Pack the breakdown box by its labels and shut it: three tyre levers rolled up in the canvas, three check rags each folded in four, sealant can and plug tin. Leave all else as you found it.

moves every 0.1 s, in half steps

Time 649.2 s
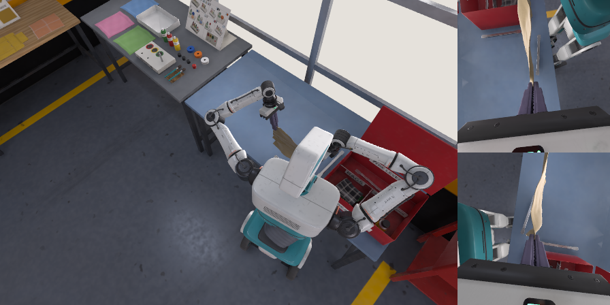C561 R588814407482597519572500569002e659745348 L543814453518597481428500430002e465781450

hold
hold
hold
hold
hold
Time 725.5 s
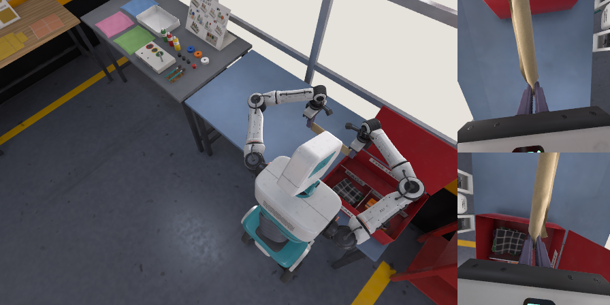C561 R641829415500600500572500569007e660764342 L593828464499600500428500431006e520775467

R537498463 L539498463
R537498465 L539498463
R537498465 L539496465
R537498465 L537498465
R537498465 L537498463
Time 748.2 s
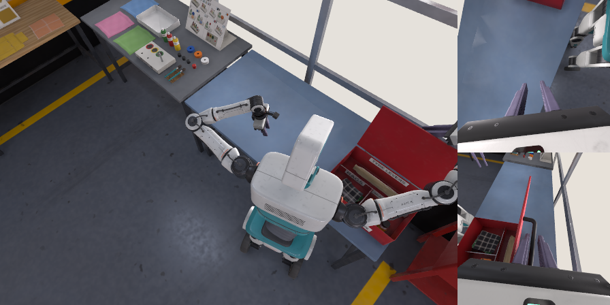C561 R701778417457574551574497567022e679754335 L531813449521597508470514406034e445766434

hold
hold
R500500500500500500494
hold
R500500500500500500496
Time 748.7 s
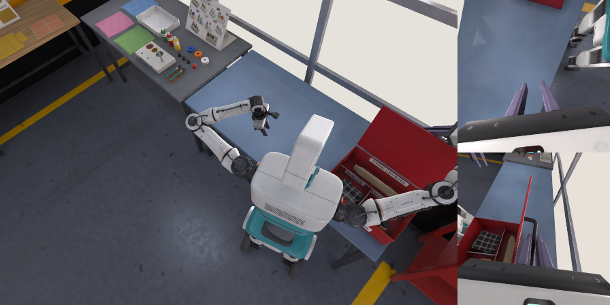C561 R701778417457574551574497567012e679754335 L531813449521598508470514406034e445766434

hold
hold
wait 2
R490498492502500498500e505496474
R479498483
R469496473502500498500
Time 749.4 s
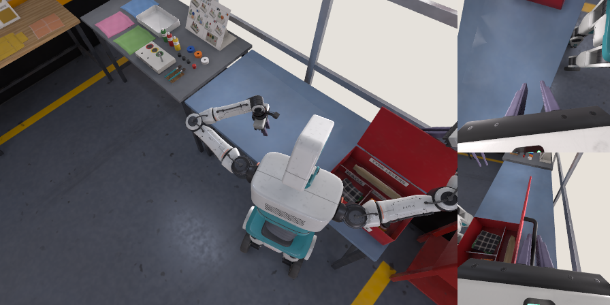C561 R699777415458574552574495567012e679754329 L531813449521598508470514406034e445766434

R463496467502500496500
R461498465502498496500
R459500465502498498500
R459502465
R459506463
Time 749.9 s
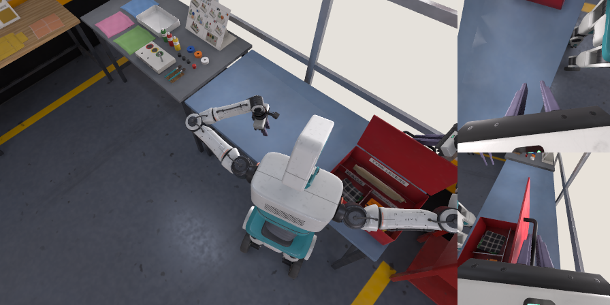C561 R688776405461574554574490567012e680759312 L531813449521597508470514406034e445766434

R459508465
R459510465
R459512465
R459514465
R461516467
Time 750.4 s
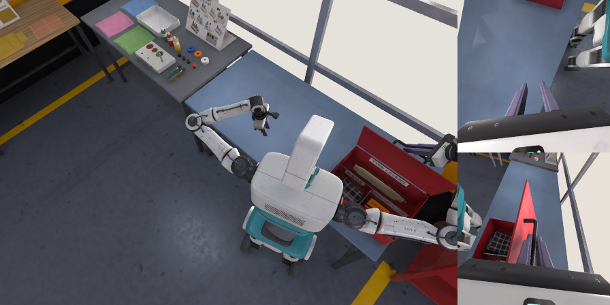C561 R677778395461574554574490567012e679765300 L531813449521597508470514406034e445766434

R461516467
R461518467
R461520469
R463522469
R463524471
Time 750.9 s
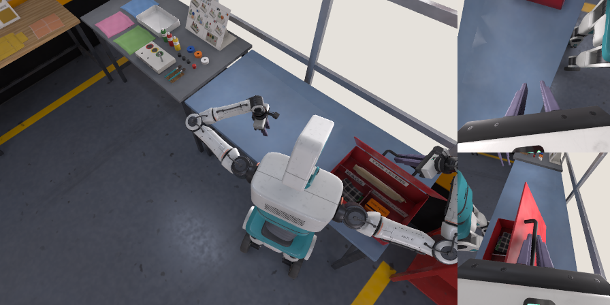C561 R667783386460574554574491567012e675772289 L531813449521597508470514406034e445766434

R465526471
R465528471498500502500
R465530471496500504500
R465530473496500506500e481526473
R467532475494500506500e483526477
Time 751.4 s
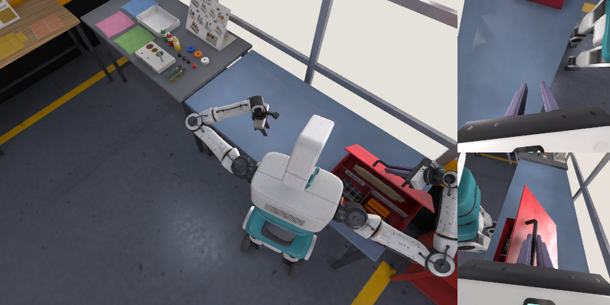C561 R658790378459574553574493567012e670779280 L531813449521597508470514406034e445766434

R469532475494500506500
R469534475494500506500
R469536477494500506500
R471538477494500506500
R473540479496500506500
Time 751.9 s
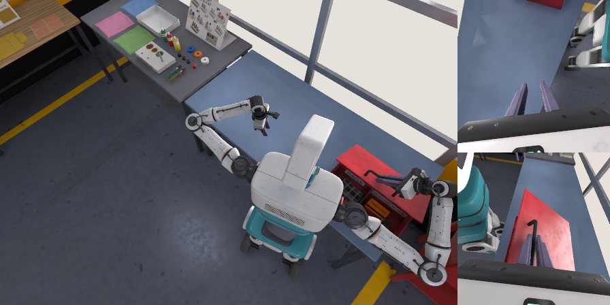C561 R650800370455575549574500567012e664785273 L531813449521598508470514406034e445766434

R473542481496500506500
R475542481494500506500
R477542483494500506500e479520485
R479544485494500506500e479516483
R479546485494500506500e477510481
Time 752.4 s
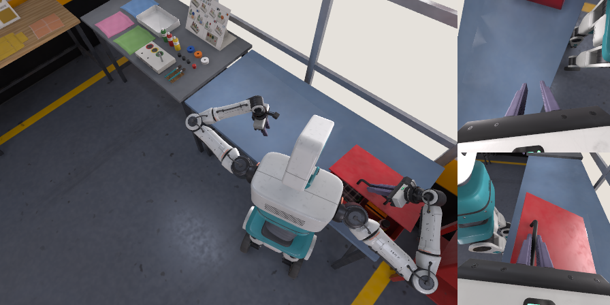C561 R643813364451574546574507567012e657790266 L531813449521597508470514406034e445766434

R482548487494500506500e477510481
R484546489496500506500
R486548490496500504500
R488544492494500504500
R492540494494502504500
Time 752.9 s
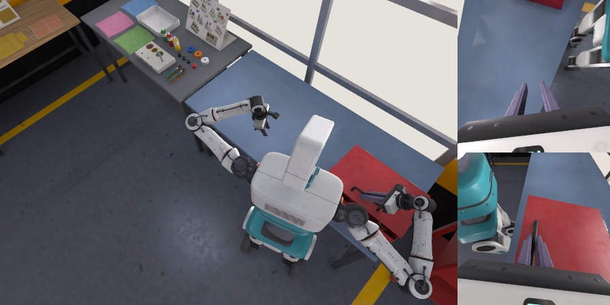C561 R638826360447574542573514567012e651791262 L531813449521598508470514406034e445766434

R494532496496502504500
R496524498
R498512502
hold
hold
R500502502
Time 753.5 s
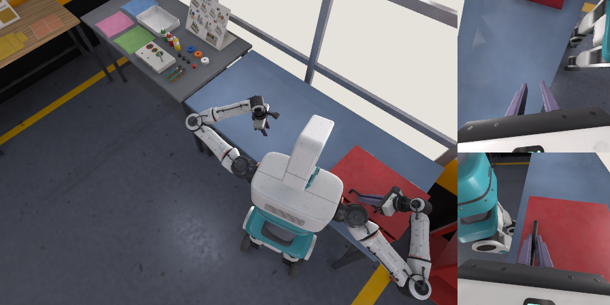C561 R637831359447574541573515567012e649791261 L531813449521598508470514406034e445766434

R500506502498502502500
R498512500e500504502
R498514500
R496514500498502502500
R496516500498502504500
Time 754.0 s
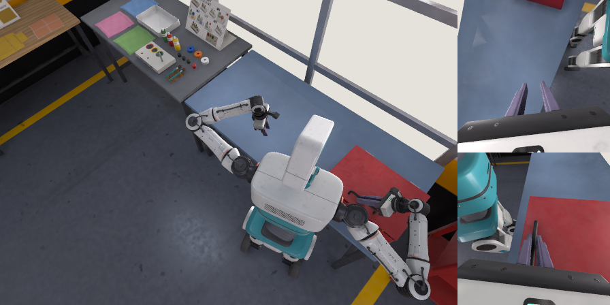C561 R637834358446574540573517567012e649791260 L531813449521598508470514406034e445766434

R496516500
R498514500
R498510500500502502500
R498508502498502504500
hold
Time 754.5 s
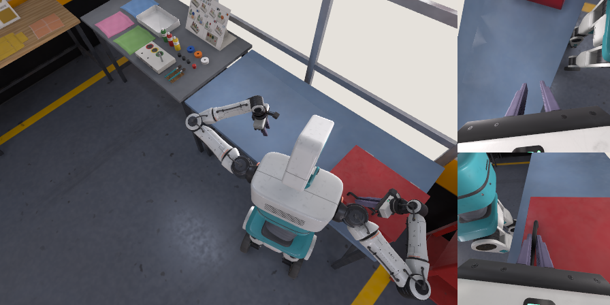C561 R636837358445573540572518567012e649790260 L531813449521597508470514406034e445766434

hold
R500504502500502500532
hold
R500504500500500500500
R500502500
hold
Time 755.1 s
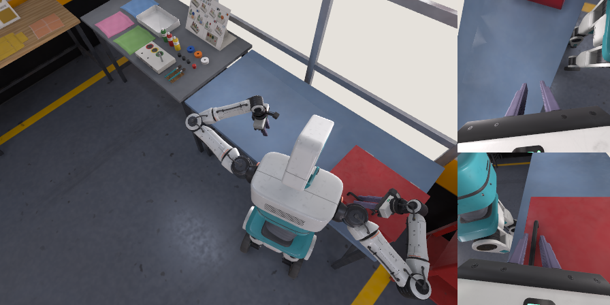C561 R636838358444573539572519567031e649790260 L531813449521598508470514406034e445766434

R502498500
hold
hold
hold
R508488494500500500540
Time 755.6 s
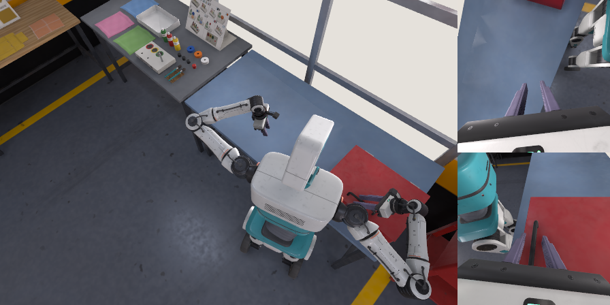C561 R636837358444573539572519567044e649790260 L531813449521598508470514406034e445766434

R516474487500500500540e496504500
R523460483500500500540e496508500
R529450481500500500540e500506502 L500500500
R531446479500500500540
R529444479500498500540
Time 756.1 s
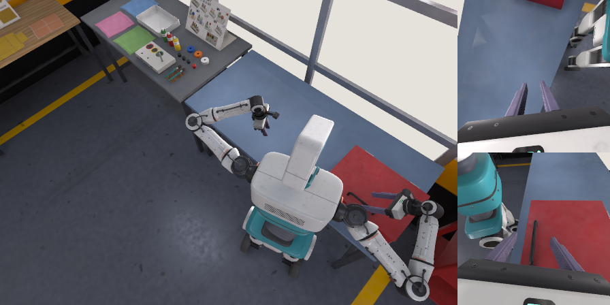C561 R643826353445573540573519566089e648792260 L531813449521598508470514406034e445766434

R525444481500498500539
R523444483
R524442485e516498511
R524444485e516498511
R520456487e514494510
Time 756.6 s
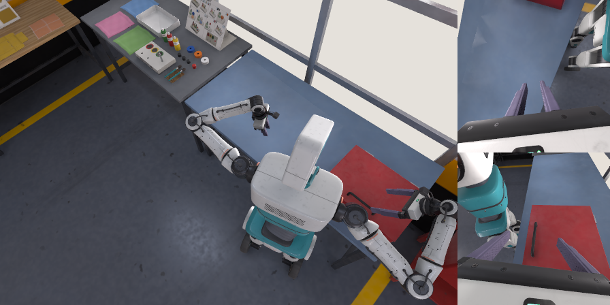C561 R650809348445573540572518567128e651790262 L531813449521597508470514406034e445766434

R512470492e512494510
R506484496
hold
hold
hold
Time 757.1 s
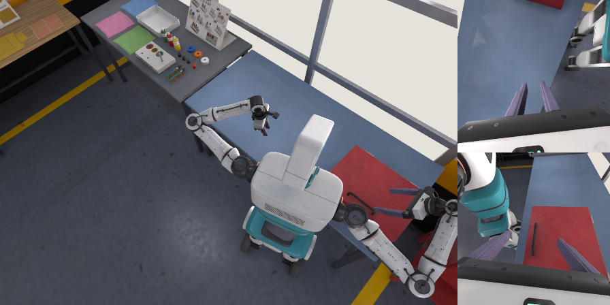C561 R652806347445573539572518567128e653789263 L531813449521598508470514406034e445766434

hold
hold
hold
hold
hold
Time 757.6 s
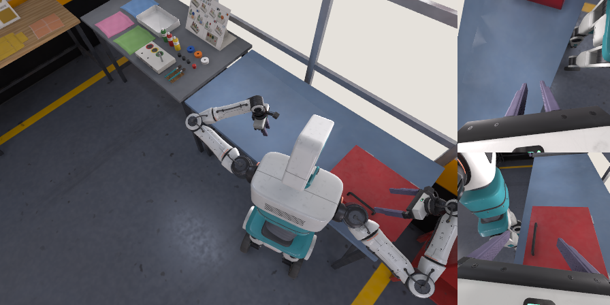C561 R652806347444573539572519567128e653789263 L531813449521598508470514406034e445766434

done
